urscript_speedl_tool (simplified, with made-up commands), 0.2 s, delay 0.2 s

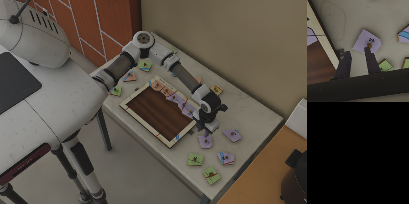R 208 1163 680, 0 100 1, 66 1 -75, 30. Base. Camera 1223, -1 81 59, 100 1 0

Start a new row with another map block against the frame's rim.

speedl(in_tool([-0.001, 0.013, 0.038, -0.01, 0.02, 0.03]), a=5)
rq_move(186)
set_base([0.000, 0.000, 0.00])
